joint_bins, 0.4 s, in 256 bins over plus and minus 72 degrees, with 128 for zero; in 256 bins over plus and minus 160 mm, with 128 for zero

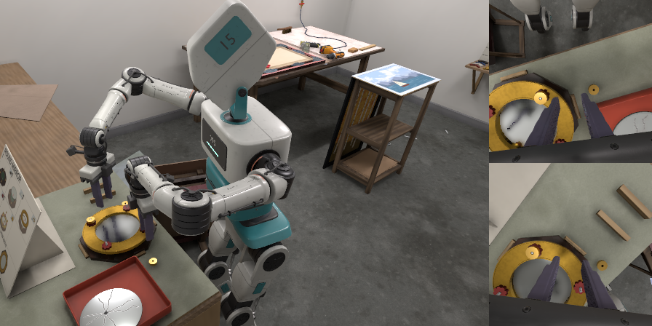R joints 110 32 -118 92 -73 72 97, 496 -167 106, 0 1 -100, -69 -73 -1, 42. L joints 102 22 -103 107 98 -79 -91, 395 46 107, 1 0 -100, -10 100 0, 42. Torso joints 380. Base. Camera 533 903 969, -41 -72 -56, -89 45 7

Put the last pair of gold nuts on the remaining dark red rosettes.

128 142 131 147 119 131 64 83 132 138 123 135 128 131 196 83 128 128 128 128
